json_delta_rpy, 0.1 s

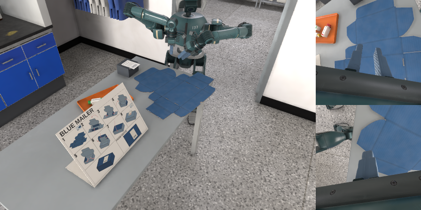R 308 -77 162, 0 0 -100, 100 10 0, 0. L 470 10 224, -8 -67 -73, -58 63 -51, 25. Base. Camera 1785 124 964, -74 -15 -66, -20 98 0

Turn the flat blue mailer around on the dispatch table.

{"left": {"position": {"x": 2.5, "y": 15.4, "z": -12.3}, "rotation": {"roll": 5.3, "pitch": -2.8, "yaw": -4.9}, "grip": 0.00}}
